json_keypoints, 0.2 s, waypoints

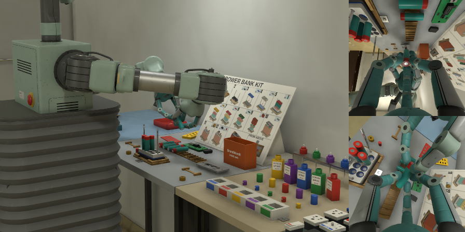R 509 -5 126, 0 71 -71, 100 1 0, 18, tips 0 -21 147, 12 8 145, -12 8 146. L 504 29 151, 0 -73 -68, 86 34 -37, 15, tips 0 15 146, 15 -9 146, -13 -7 147. Base. Camera -588 -1786 577, 50 84 -20, 86 -51 -1
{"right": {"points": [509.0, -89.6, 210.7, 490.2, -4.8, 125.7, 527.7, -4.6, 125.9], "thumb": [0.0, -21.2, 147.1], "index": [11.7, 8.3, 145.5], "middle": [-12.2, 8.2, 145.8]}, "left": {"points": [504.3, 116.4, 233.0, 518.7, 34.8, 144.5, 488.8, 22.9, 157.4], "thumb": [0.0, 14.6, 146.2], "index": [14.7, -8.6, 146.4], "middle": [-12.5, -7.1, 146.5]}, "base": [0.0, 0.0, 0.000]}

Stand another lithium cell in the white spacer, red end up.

{"right": {"points": [509.2, -89.0, 211.0, 497.2, -4.8, 125.6, 519.9, -4.7, 125.5], "thumb": [0.0, -16.2, 145.1], "index": [11.7, 5.3, 144.5], "middle": [-12.2, 6.2, 144.8]}, "left": {"points": [504.4, 116.5, 233.0, 512.5, 32.3, 147.2, 495.3, 25.4, 154.7], "thumb": [0.0, 10.4, 144.3], "index": [9.9, -5.7, 143.6], "middle": [-8.3, -5.0, 144.3]}, "base": [0.3, 0.5, 0.000]}
